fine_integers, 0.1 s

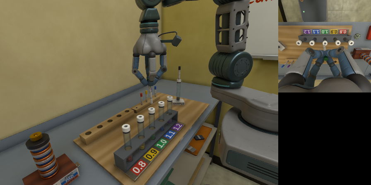R 407 173 277, 1 0 -100, 73 68 0, 7, tips 0 -9 156, 12 0 155, 0 17 157, -12 0 155. Base. Camera 131 575 424, 59 -72 -36, -78 -62 -6
40696,17302,27729,12555,28732,16,711,0,-862,15585,1226,0,15494,0,1749,15673,-1249,0,15489,0,0,0

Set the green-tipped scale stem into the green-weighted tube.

40452,17493,27631,12547,28799,21,0,0,213,14977,-275,100,14591,0,-419,14473,251,200,14589,-9,1,-2
